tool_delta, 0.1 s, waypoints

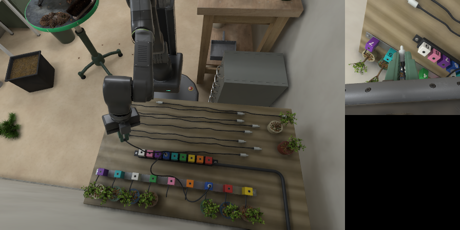R -219 605 186, -19 93 -32, 86 32 41, 8. Base. Camera 740, -6 91 41, 100 7 0

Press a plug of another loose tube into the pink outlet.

R467540492500467546492 B500500499
